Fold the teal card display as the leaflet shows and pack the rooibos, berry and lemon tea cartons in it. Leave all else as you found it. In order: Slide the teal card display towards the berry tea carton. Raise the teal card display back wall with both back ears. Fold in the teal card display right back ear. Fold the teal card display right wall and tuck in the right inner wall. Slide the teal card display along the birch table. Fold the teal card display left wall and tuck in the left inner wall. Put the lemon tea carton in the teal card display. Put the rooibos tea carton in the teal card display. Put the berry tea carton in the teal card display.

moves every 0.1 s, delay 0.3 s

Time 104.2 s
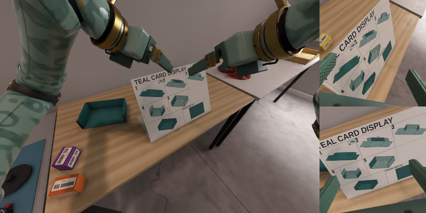C543 R537534321471564571593500538109e605549280 L499534327549564559577500436110e419545308 E509543

B517506487
B519506486
B520507485
B521508484
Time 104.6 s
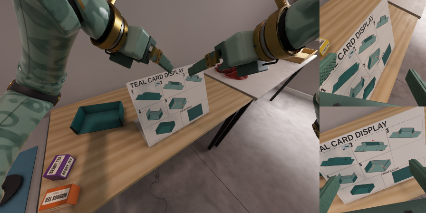C543 R537534321471565571593500538109e604549280 L499534327549564559577500436110e419545307 E509543

B523508483
B523507483
B522507483
B521507484
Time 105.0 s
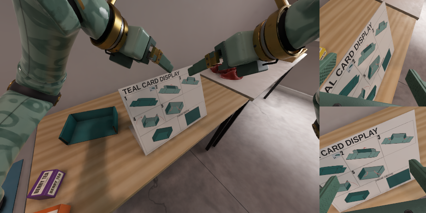C543 R537534321471565571593500538109e604549280 L499534327549564559577500436110e419545306 E509543

B520507485
B519507486
B517506487
B515505489
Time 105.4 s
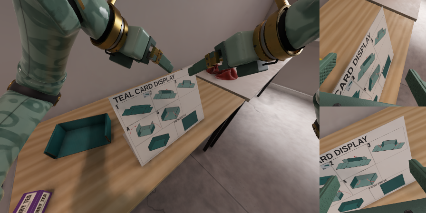C543 R537534321471565571593500538109e604549280 L499534327549565559577500436110e419545308 E509543

B512504491
B509503493
B505502496
hold
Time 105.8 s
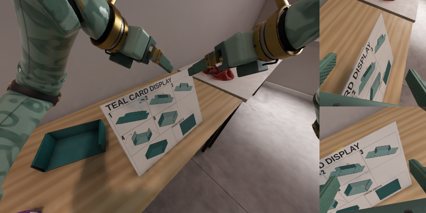C543 R537534321471565571593500538109e604549280 L499534327549565559577500436110e419545307 E509543

hold
hold
hold
hold
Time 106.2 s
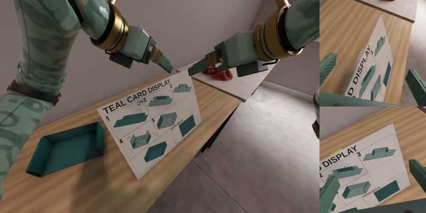C543 R537534321471565571593500538109e605549280 L499534327549565559577500436110e419545308 E509543

Le491490497
Le483480494
L500499499e478473491
Le479470489
L500498499e481471488
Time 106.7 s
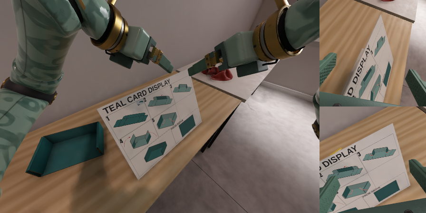C543 R537534321471565571593500538109e604549280 L499534327548565559577500436110e417543307 E509543

Le482472487
Le487475488
hold
hold
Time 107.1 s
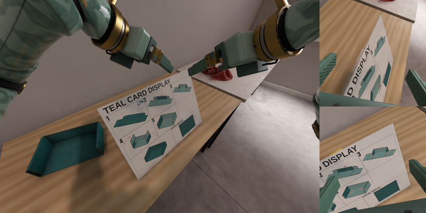C543 R537534321471565571593500538109e604549280 L499534327548565559577500437110e409531303 E509543

L497500502
L484502514
L470505528
L463506534
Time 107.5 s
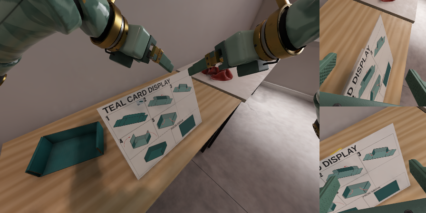C543 R537534321471565571593500538109e604548280 L499534327548565559577500436110e405524300 E509543

L463506534
L464506533501501500500
L465508532
L468514528
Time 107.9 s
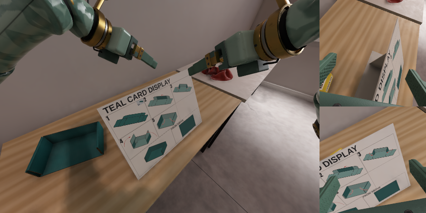C543 R537534321471565571593500538109e605549280 L486536340549565559577500436110e397531296 E509543

L472520522
L476529515
L480536509
L484543503
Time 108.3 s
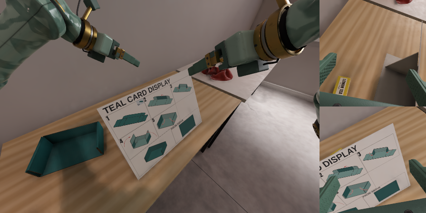C543 R537534321471565571593500538109e605549280 L471542353550564558576500435110e389539291 E509543

L487546499
L488549498e486513480
L488549498
L488549498
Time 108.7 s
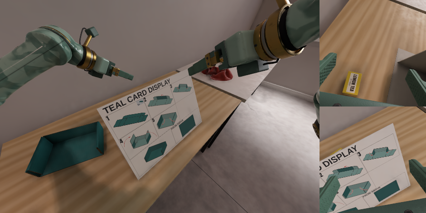C543 R537534321471565571593500538109e605549280 L463559356549564558576500435110e383547284 E509543

L488549498
L488548498
L488545498
L493527499
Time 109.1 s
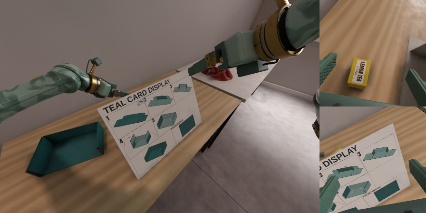C543 R537534321471565571593500538109e605549280 L458581356550564558576500435110e378553276 E509543

L498508499
L500500499
hold
hold
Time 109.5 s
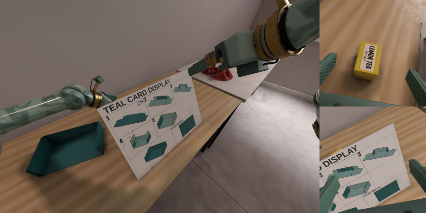C543 R537534321471565571593500538109e605549280 L454597355550564558576500435110e376558271 E509543

hold
L506512510500501500488
L512525520500501500470
L514529521
L512526516500500500480
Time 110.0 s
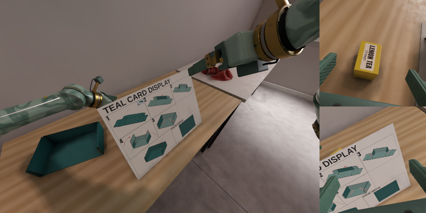C543 R537534321471565571593500538109e605549280 L454597356550564558576500435110e376558271 E509543

L507521509
L503517504501500500500
L501511501
hold
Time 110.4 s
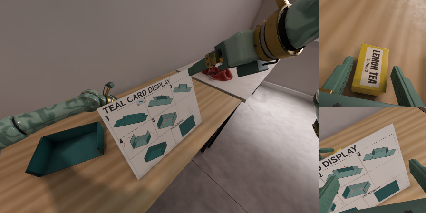C543 R537534321471565571593500538109e605549280 L460609363550565557575500434060e383565278 E509543

hold
hold
L500499500500500500496
hold
hold
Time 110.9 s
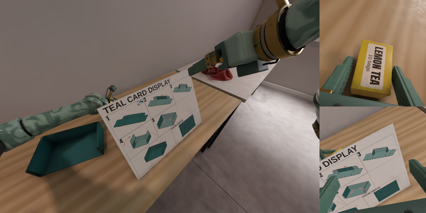C543 R537534321471565571593500538109e605549280 L460613364550564558575500434060e385568279 E509543

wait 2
L500499499500500500496
hold
L500500499500500500496
hold
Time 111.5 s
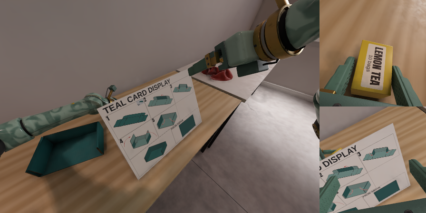C543 R537534321471565571593500538109e605549280 L460613364550564558575500434056e385568279 E509543

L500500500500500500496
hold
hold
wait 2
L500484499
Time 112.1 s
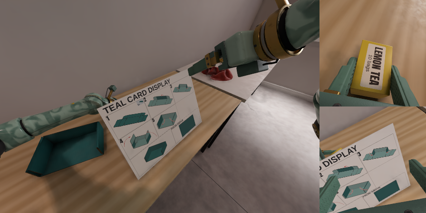C543 R537534321471565571593500538109e605549280 L460613364550564558575500434049e385568279 E509543

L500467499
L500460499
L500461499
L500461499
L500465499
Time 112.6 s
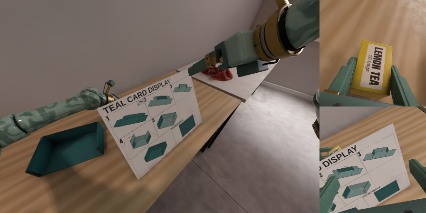C543 R537534321471565571593500538109e605549280 L460604364550564558576500434050e384565279 E509543

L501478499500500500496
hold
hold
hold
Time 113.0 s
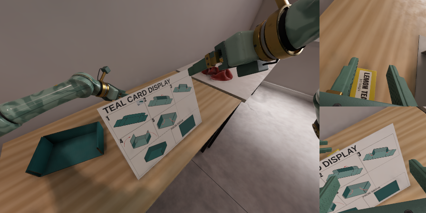C543 R537534321471565571593500538109e605549280 L460589364550564558576500434046e382559280 E509543

L490507487500499500534
L481515475500498500540
L476518470500497500540
L478517473500498500538
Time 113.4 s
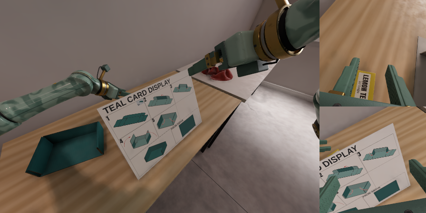C543 R537534321471565571593500538109e604549280 L460589363550564558576500435042e382559280 E509543

L488511484500499500500
hold
L500500499
hold
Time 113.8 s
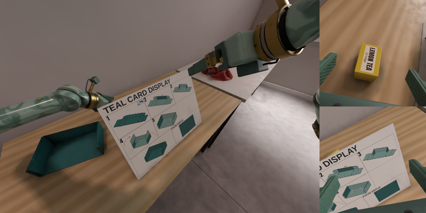C543 R537534321471565571593500538109e605549280 L450596352548564560578500437110e374556268 E509543

L500501501500500500491
L505509509
L510518516500501500489
L512522517500502500500
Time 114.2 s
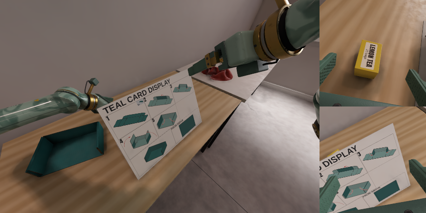C543 R537534321471565571593500538109e605549280 L450596351548564560578500437110e373555267 E509543

L511521516500501500485
L509519512
L506517508500500500485
L503515505
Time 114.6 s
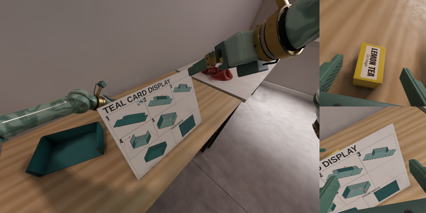C543 R537534321471565571593500538109e605549280 L454604358549564559577500436077e377560272 E509543

L502512502
L501507500
hold
hold
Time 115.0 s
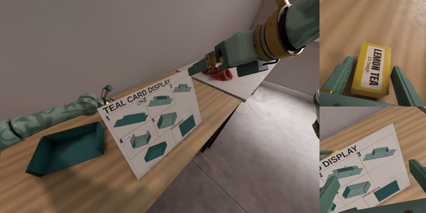C543 R537534321471565571593500538109e605549280 L457612361549564559577500436060e382566276 E509543

hold
L500499499500500500496
hold
L500499499500500500496
hold
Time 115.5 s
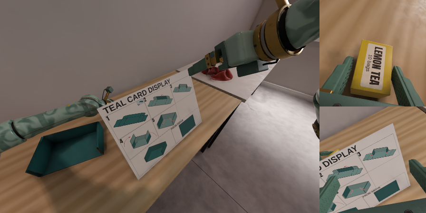C543 R537534321471565571593500538109e605549280 L457613361549564559577500436060e382567276 E509543

L500500500501500500496
hold
L500500500500500500496
hold
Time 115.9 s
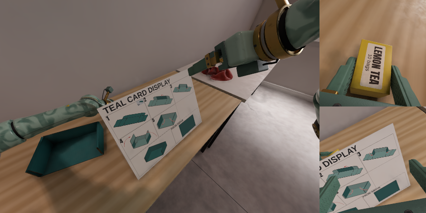C543 R537534321471565571593500538109e605549280 L457613361549564559577500436050e382566276 E509543

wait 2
L500483499
L500466499
L500459499500500500506
L500460499
